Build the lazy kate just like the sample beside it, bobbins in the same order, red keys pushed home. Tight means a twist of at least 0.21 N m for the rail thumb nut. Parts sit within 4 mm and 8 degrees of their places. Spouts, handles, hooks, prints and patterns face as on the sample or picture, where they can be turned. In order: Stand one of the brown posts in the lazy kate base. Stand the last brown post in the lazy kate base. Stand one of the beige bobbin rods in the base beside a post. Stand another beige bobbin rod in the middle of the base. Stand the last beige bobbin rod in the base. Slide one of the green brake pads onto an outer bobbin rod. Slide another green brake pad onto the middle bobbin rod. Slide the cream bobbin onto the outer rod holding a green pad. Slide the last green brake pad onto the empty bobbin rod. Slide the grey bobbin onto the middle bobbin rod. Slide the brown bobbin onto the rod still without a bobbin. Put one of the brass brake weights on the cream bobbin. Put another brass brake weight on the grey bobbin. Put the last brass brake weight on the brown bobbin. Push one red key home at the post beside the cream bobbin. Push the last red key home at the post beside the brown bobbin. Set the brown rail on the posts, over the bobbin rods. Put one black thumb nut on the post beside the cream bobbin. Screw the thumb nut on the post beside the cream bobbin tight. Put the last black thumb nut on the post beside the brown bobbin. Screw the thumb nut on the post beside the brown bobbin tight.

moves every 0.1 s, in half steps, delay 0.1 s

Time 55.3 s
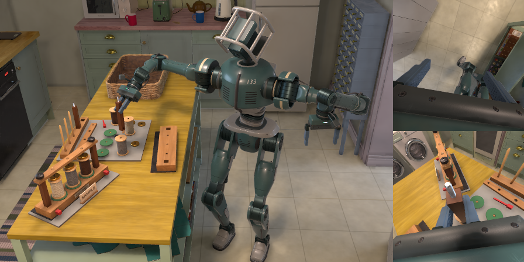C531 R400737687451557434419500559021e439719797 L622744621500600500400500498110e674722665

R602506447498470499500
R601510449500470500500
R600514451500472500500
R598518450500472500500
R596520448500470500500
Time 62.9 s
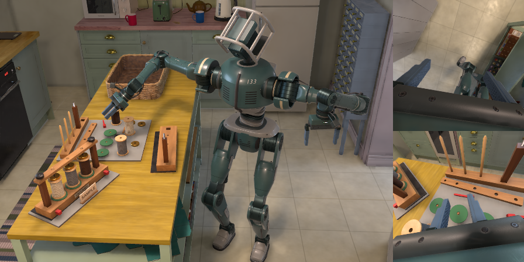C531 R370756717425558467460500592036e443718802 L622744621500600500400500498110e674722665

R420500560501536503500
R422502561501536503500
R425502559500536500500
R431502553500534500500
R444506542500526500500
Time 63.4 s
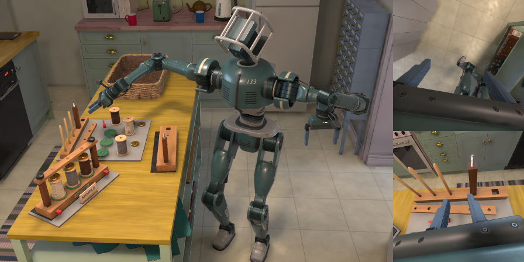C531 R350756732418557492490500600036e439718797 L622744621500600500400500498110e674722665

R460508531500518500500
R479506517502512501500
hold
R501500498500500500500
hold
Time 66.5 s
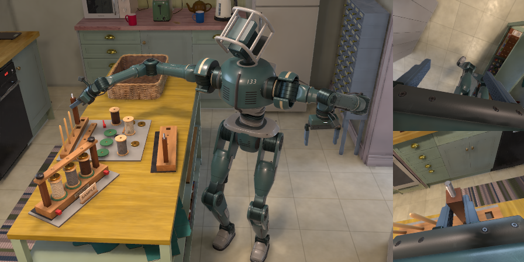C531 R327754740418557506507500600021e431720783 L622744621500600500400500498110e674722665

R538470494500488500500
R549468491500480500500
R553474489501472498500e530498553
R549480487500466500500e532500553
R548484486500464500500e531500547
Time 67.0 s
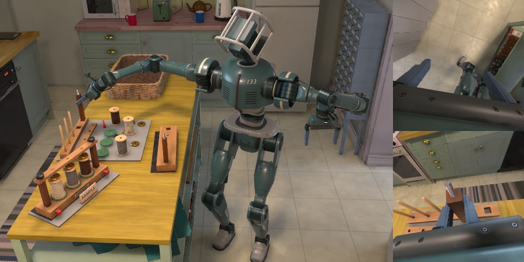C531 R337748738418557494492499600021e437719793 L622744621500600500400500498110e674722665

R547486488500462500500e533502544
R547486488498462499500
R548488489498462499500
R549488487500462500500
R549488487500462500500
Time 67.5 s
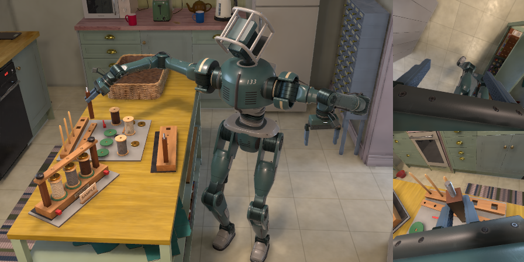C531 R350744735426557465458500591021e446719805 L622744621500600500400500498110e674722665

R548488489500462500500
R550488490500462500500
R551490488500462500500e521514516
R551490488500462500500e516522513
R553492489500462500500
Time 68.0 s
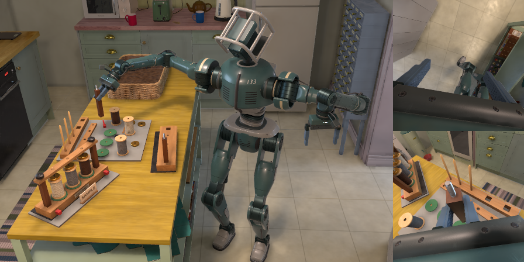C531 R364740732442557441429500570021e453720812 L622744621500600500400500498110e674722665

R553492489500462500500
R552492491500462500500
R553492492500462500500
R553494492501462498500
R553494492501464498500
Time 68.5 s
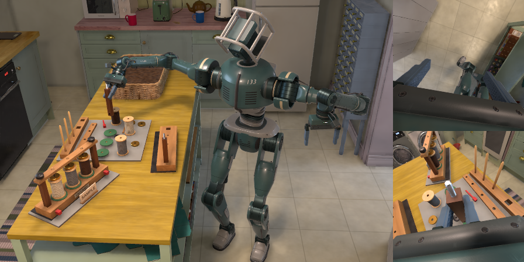C531 R380738729470557424407500537021e456725814 L622744621500600500400500498110e674722665

R555494493500462500500e498518496
R555494493500462500500
R554496495500462500500
R554498495500462500500
R554498495500464500500
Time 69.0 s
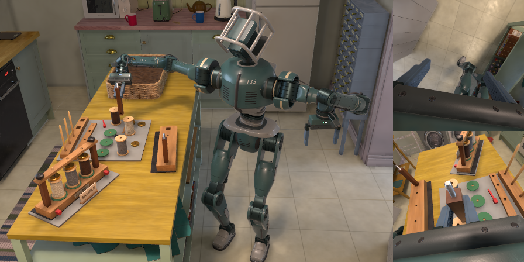C531 R394737727496557418400500505021e455728813 L622744621500600500400500498110e674722665

R554498495500464500500
R555500496500462500500
R554500498500462500500
R553502499500464500500
R553504499501462498500e489504491
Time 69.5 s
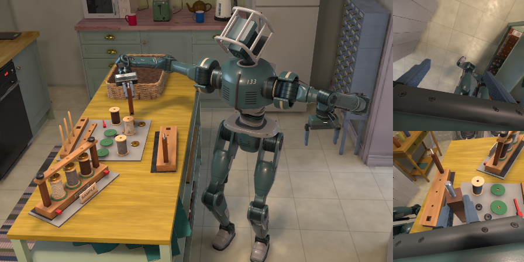C531 R411737726527557423406499467021e453728811 L622744621500600500400500498110e674722665

R553504499501462498500e488502490
R553504499500462500500e489500491
R553508499500462500500e489498491
R550510500500464500500e489498491
R549512501500464500500e489498491
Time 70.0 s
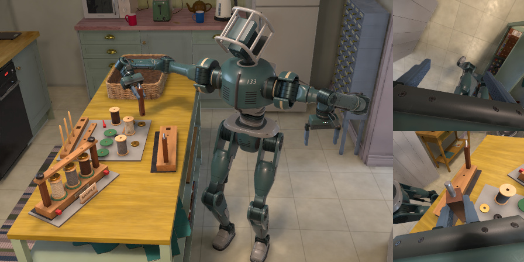C531 R424738726551557436422500438021e450728809 L622744621500600500400500498110e674722665

R551512503500462500500e488494490
R548514503500462500500e486498486
R547518505501464498500e486496486
R546520504500464500500
R544522505500462500500
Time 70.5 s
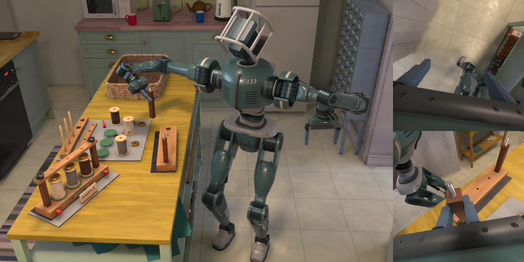C531 R438742726570557458448500414021e447727806 L622744621500600500400500498110e674722665

R542524506500462500500
R540526505500464500500
R539528506500464500500
R536526507500466500500
R533524508500468500500
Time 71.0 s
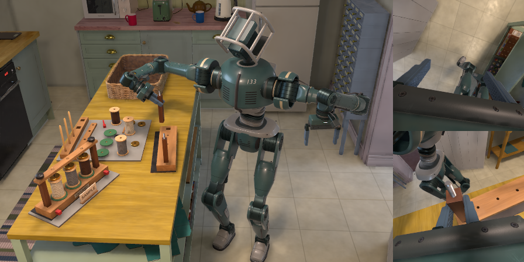C531 R451750728581557488485500401021e442725800 L622744621500600500400500498110e674722665

R524520507500474500500
R517514504500482500500
R508506503
hold
R500500500
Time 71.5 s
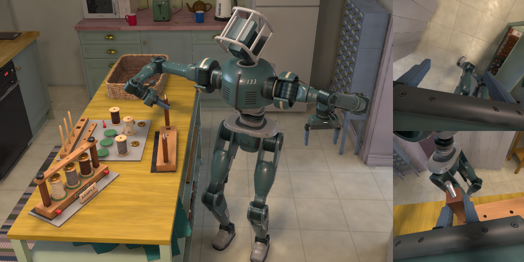C531 R456754729582557502503500400021e440724797 L622744621500600500400500498110e674722665

hold
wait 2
R500502500
R503506499
R503510499
R500510500
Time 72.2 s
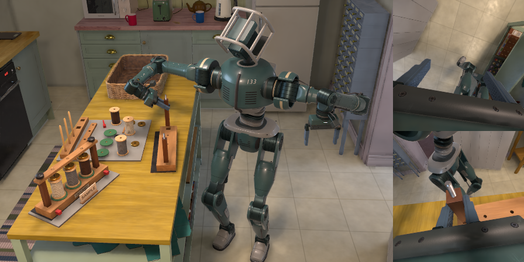C531 R456755729582557502503500400021e440724798 L622744621500600500400500498110e674722665

R500510500
R500510500
R500510500
R500510500
R500512500
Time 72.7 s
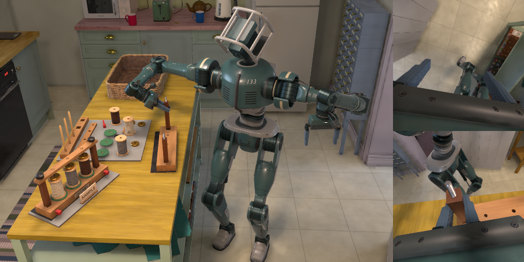C531 R456758729582557502503500400021e440723798 L622744621500600500400500498110e674722665

R500512500
R500510500
R500510500
R500510500
R500510500
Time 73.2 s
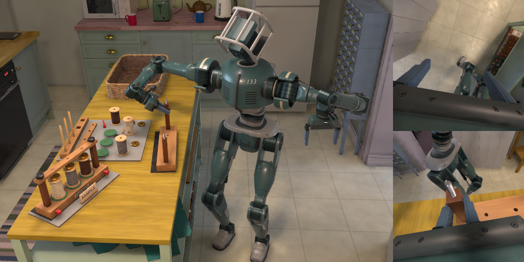C531 R456761729582557502503500400021e440723798 L622744621500600500400500498110e674722665

R500510500
R500510500
R500512500
R500512500
R500510500
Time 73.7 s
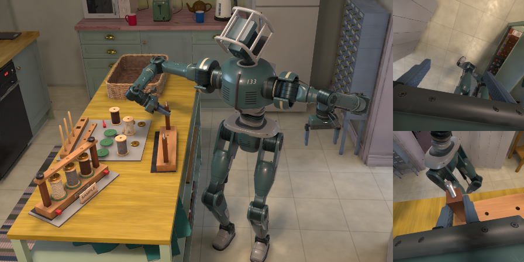C531 R456764729582557502503500400021e439723797 L622744621500600500400500498110e674722665

R500510500
R500510500
R500510500
R500508500
hold
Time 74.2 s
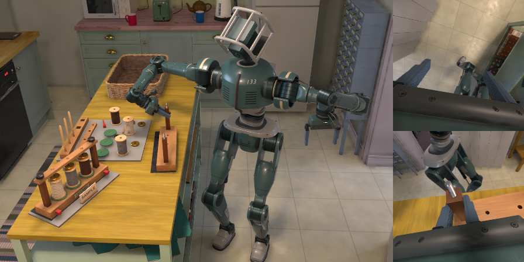C531 R456767729582557502503500400021e439723797 L622744621500600500400500498110e674722665

hold
R498500499
hold
R500500500
hold
R500500500500500500515
hold
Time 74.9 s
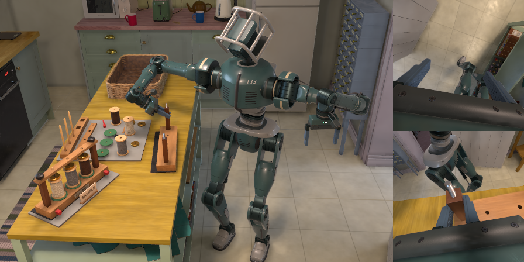C531 R456767729582557502503500400021e439723797 L623744621500600500400500498110e674722665

hold
hold
hold
R483490501
R462478499502500501500
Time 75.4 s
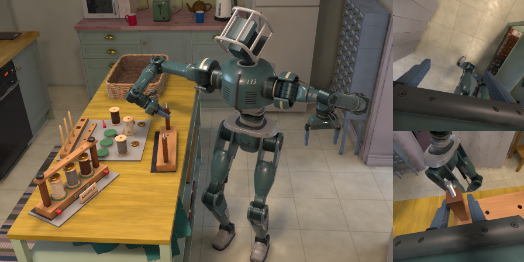C531 R456766729582557502503500400036e439723796 L622744621500600500400500498110e674722665

R449472497502502501500
R445470497500504500500
R441476495500512500500
R440486494502522501500
R442492493501530503500
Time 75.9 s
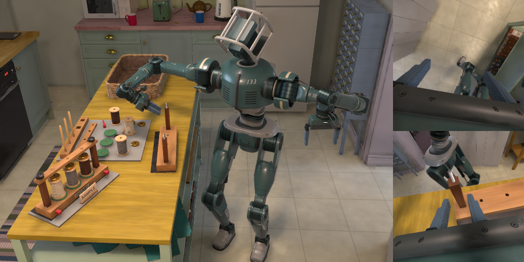C531 R441759728582558497496501400036e437722793 L622744621500600500400500498110e674722665

R445494493501534503500
R448494492501536503500
R449494490501536503500
R448494492501536503500
R446494491501538503500
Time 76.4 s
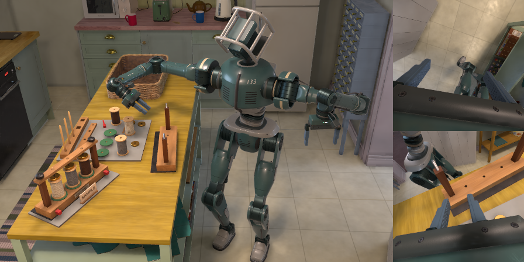C531 R426757726575560471463501407036e438722795 L622744621500600500400500498110e674722665

R446494491501538503500
R445494493501536503500
R445494493503536502500
R445494493503538502495e507506507
R447494494501538503500e504512505
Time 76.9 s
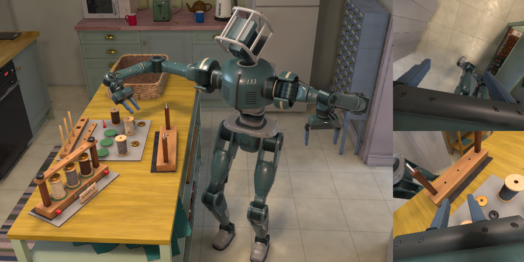C531 R410756724559562448433501426036e439723797 L622744621500600500400500498110e674722665

R444494494501536503500e504508505
R444496494503536502500e504498505
R444496494503538502500e502498504
R444494494502538501500
R443494496502536501500
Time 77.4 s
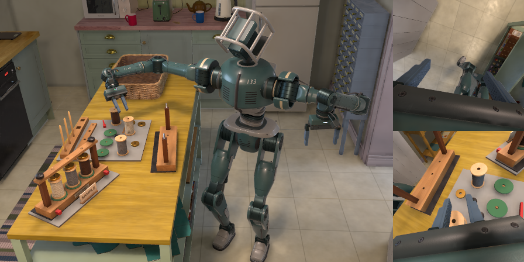C531 R396754722538564433413501451031e440723798 L622744621500600500400500498110e674722665

R442494498503536502500
R445494497503536502500
R445494497502538501500
R442496498502538501500
R442496498503536499500
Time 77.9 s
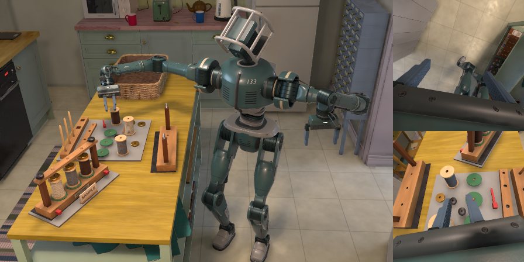C531 R379752722509565425401501489031e440722798 L622744621500600500400500498110e674722665

R443494499503536499500
R445496500504538501500
R442496500504538501500
R442496500502536501500
R442496500502536501500
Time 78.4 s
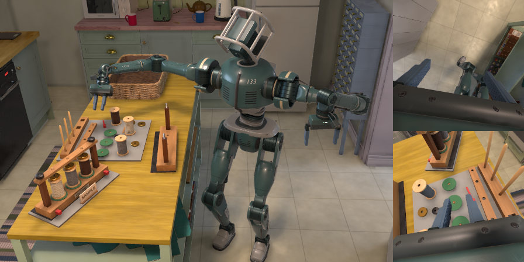C531 R364751721485568428402501521031e438721796 L623744621500600500400500498110e674722665

R444496501503538499500
R444496501503538499500
R444496501503536499500
R445500504503536499500
R447500504503536499500
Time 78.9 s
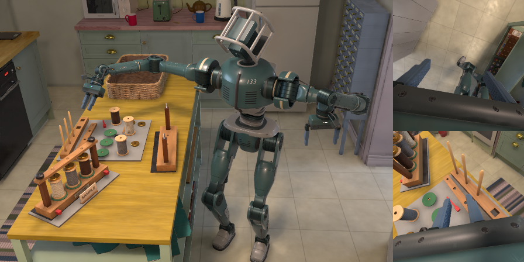C531 R347750722460569440417500556031e434719789 L622744621500600500400500498110e674722665

R453500502501534498500
R462502504501526498500
R472504503500520500500
R484504502502512501500
hold
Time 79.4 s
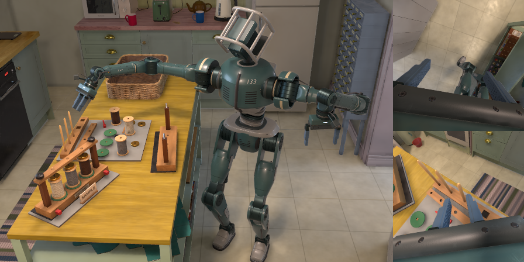C531 R337750722447570452433501575031e432719784 L622744621500600500400500498110e674722665

R500500500500500500500
hold
R498502499
R491514492
R480528482
R470540476
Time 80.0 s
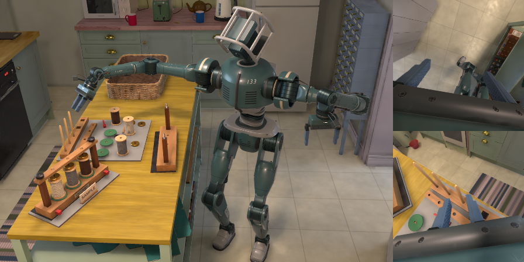C531 R335753721446570453435500576031e430719780 L623744621500600500400500498110e674722665

R467544474502498501500
R472538477
R479528481500500500500
R488516490
hold
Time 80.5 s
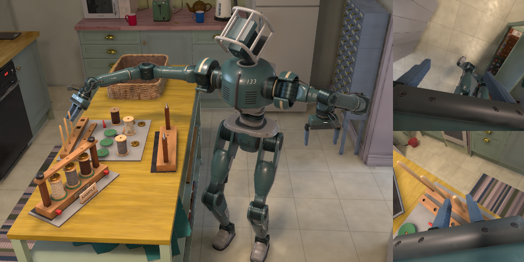C531 R328762716447571453434500575031e427721769 L622744621500600500400500498110e674722665

hold
hold
hold
R500500500500500500469
hold
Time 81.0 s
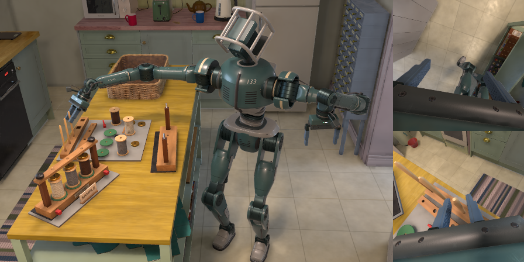C531 R327763715447571453434500575031e426721768 L622744621500600500400500498110e674722665

hold
hold
hold
hold
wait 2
R498476499
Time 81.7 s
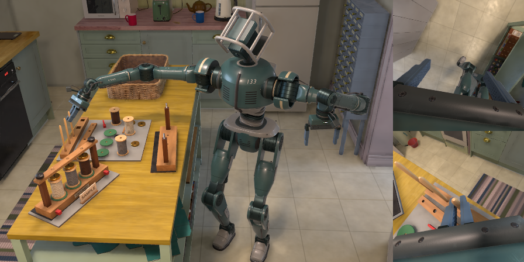C531 R327763715447571453434500575009e426721768 L622744621500600500400500498110e674722665

R500452500
R507450500
R513460502
R538474501500496500500
R566484498500490500500
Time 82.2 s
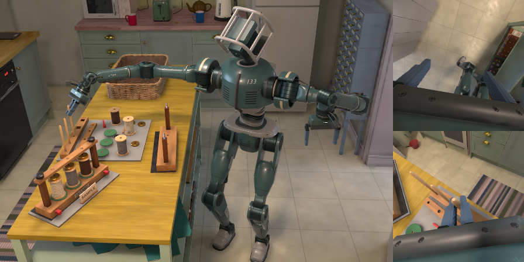C531 R330752715447571453434500575009e428719774 L622744621500600500400500498110e674722665

R590490495500480500500
R605494486500472500500
R611498480500466500500e534512565 Le499500502
R612498476499464497500e531514551
R612498471499464497500e528510540
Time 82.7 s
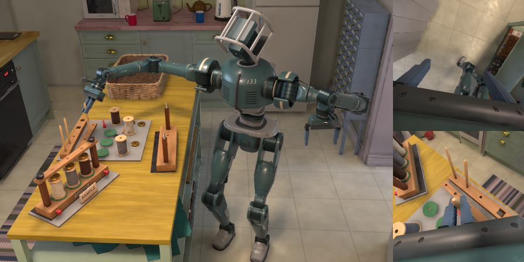C531 R356750712458570443419499558009e437721793 L623744621500600500400500498110e674722665

R614498469500464500500e526512534
R613498467500464500500
R611498466499464497500
R611500463499464497500
R610498460498464499500
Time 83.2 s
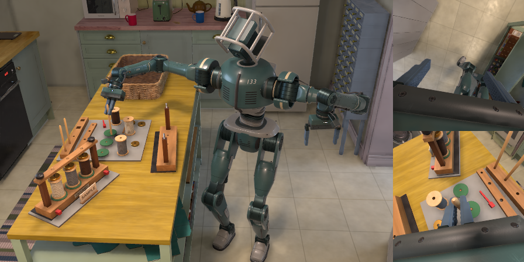C531 R387749703479570432404499528009e442723801 L622744621500600500400500498110e674721666

R609496459500464500500
R608498456501464498500
R606498455501464498500e490504486
R605498454498464499500
R602498450498464499500
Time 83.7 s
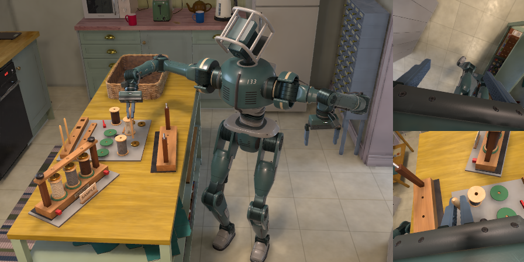C531 R414749693501571429400499498009e442723800 L622744621500600500400500498110e674721666

R601500449501466498500
R599500448500466500500
R596500446498466499500
R590500444498466499500
R577504445500470500500
